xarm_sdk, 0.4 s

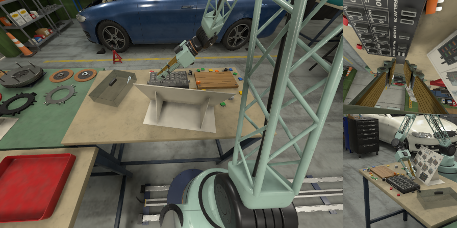R 710 249 111, 0 74 -67, -100 0 0, 27. Camera 52 207 583, 58 -3 -82, -4 -100 0
arm.set_servo_cartesian([710.2, 248.9, 110.9, -179.9, 48.1, -90.1])
arm.set_gripper_position(131)

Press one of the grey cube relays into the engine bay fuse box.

arm.set_servo_cartesian([710.2, 249.5, 101.4, -179.9, 48.1, -90.1])
arm.set_gripper_position(103)
